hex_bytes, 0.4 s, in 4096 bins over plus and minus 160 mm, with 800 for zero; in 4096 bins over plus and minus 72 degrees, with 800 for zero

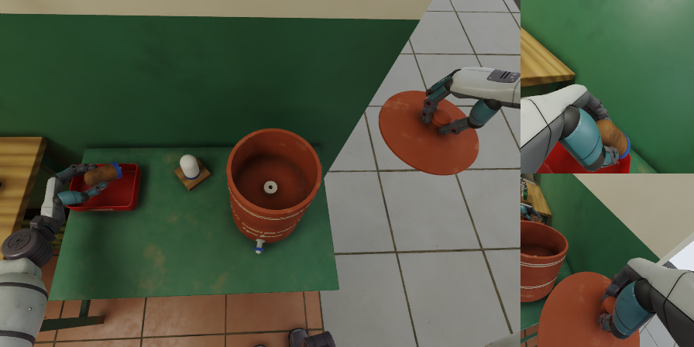R 404 497 359, -4 100 4, -66 -6 75, 19, tips 21 37 152, 29 77 154, 6 75 154. L -465 825 354, 68 39 62, 68 -1 -74, 43, tips 20 -25 153, 30 -89 155, 5 -87 154. Camera 925, 4 91 42, 100 -4 0

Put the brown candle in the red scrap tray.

801801800800800800F7D8008008008008008008008008006267E58BF80D801805C3980F8008007F480D7EE800800800
